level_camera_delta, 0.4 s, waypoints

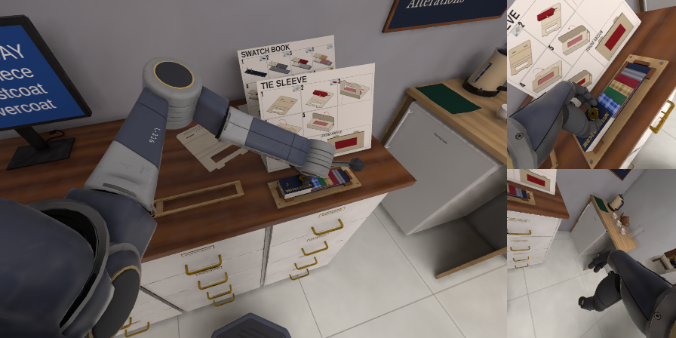R 499 364 -36, 0 100 0, 51 0 86, 63, tips 15 8 124, 24 85 125, 6 86 125, -10 40 66, -21 39 60. L 159 542 416, 1 100 -1, -12 -1 -99, 28, tips 15 -26 124, 24 -68 125, 6 -68 125, -10 -40 66, -21 -39 60. Base. Head 21 50. Camera 603, 0 77 64, 100 0 0

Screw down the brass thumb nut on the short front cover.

R501500500500500500499t500500500i500500500m500500500r500500500l500500500 L502500501500397502501t500500500i500500500m500501500r500500500l501500499 B500500500 E500500
